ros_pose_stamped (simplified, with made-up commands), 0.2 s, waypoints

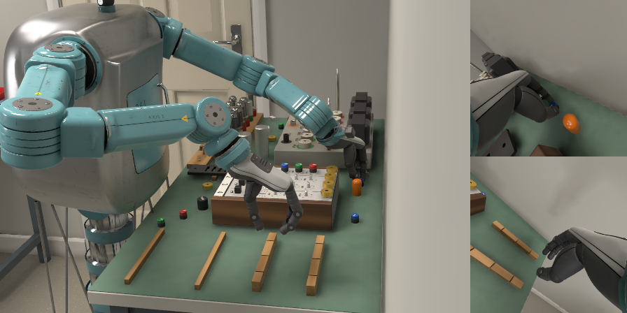R 486 -331 133, -1 0 -100, 100 0 -1, 30, tips 15 24 124, 24 69 126, 6 69 125. L 616 153 22, 24 -10 -97, -42 -91 -1, 3, tips 16 -34 124, 16 -61 125, 6 -44 69. Base. Camera 675 -1302 643, -23 90 -36, 97 23 -6
right_pose: {position: {x: 0.4856, y: -0.3307, z: 0.1333}, orientation: {x: -0.709, y: -0.706, z: 0.002, w: 0.002}}
right_gripper: {position: 0.0298}
right_thumb: {thumb_x: 0.0148, thumb_y: 0.0242, thumb_z: 0.1243}
right_index: {index_x: 0.0236, index_y: 0.0693, index_z: 0.1258}
right_middle: {middle_x: 0.0064, middle_y: 0.0688, middle_z: 0.1249}
left_pose: {position: {x: 0.6165, y: 0.1528, z: 0.0221}, orientation: {x: 0.968, y: -0.213, z: 0.127, w: 0.025}}
left_gripper: {position: 0.0034}
left_thumb: {thumb_x: 0.0158, thumb_y: -0.0340, thumb_z: 0.1239}
left_index: {index_x: 0.0162, index_y: -0.0605, index_z: 0.1252}
left_middle: {middle_x: 0.0062, middle_y: -0.0442, middle_z: 0.0689}
base: {forward: 0.0000, left: 0.0000, turn_left: 0.000}

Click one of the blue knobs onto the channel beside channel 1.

right_pose: {position: {x: 0.4860, y: -0.3307, z: 0.1328}, orientation: {x: -0.709, y: -0.705, z: -0.001, w: -0.001}}
right_gripper: {position: 0.0302}
right_thumb: {thumb_x: 0.0150, thumb_y: 0.0243, thumb_z: 0.1243}
right_index: {index_x: 0.0235, index_y: 0.0700, index_z: 0.1257}
right_middle: {middle_x: 0.0066, middle_y: 0.0687, middle_z: 0.1247}
left_pose: {position: {x: 0.6163, y: 0.1532, z: 0.0223}, orientation: {x: 0.968, y: -0.213, z: 0.128, w: 0.029}}
left_gripper: {position: 0.0000}
left_thumb: {thumb_x: 0.0169, thumb_y: -0.0438, thumb_z: 0.1208}
left_index: {index_x: 0.0173, index_y: -0.0502, index_z: 0.1218}
left_middle: {middle_x: 0.0062, middle_y: -0.0442, middle_z: 0.0659}
base: {forward: -0.0002, left: -0.0005, turn_left: 0.000}
